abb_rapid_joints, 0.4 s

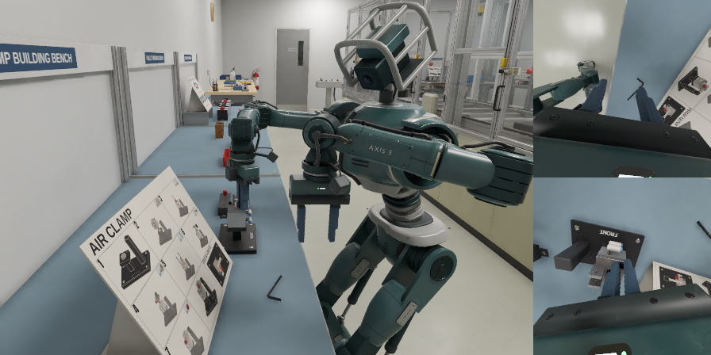R joints 98 8 -92 81 -83 91 -120, 464 30 129, 1 0 -100, -23 97 0, 8. L joints 118 76 -104 114 101 -100 -64, 382 358 180, 1 0 -100, 98 -21 1, 50. Torso joints 337. Base. Camera 661 1001 517, -25 -92 -30, -97 26 0
T_ROB_R: MoveAbsJ [97.6,7.7,-91.7,81.1,-82.9,90.5,-119.8], vmax, fine, tool0;
T_ROB_R: g_MoveTo 8.3;
T_ROB_L: MoveAbsJ [118.3,75.7,-103.7,113.6,101.4,-99.5,-64.3], vmax, fine, tool0;
T_ROB_L: g_MoveTo 49.9;
Set_torso [336.6];
Set_base [0.0,0.0,0.0];

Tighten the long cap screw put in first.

T_ROB_R: MoveAbsJ [98.7,7.6,-93.2,80.9,-81.3,89.2,-65.6], vmax, fine, tool0;
T_ROB_R: g_MoveTo 0.0;
